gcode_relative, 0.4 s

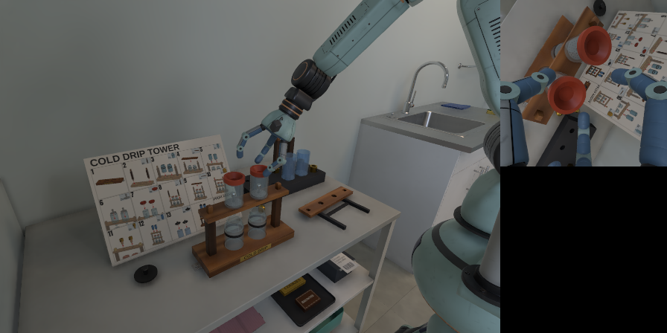R 434 307 271, 20 49 -85, 96 8 27, 79, tips 0 -48 147, 41 24 146, -41 24 146. Base. Camera -106 705 568, 74 -52 -42, -57 -82 3

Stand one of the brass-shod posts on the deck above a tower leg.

G91 G1 X25.3 Y-35.0 Z46.1 A-4.6 B-0.6 C8.2 S56.9
M100 (thumb) 0.0 7.8 -1.5
M100 (index) -6.9 -3.9 -1.5
M100 (middle) 6.6 -3.9 -1.3
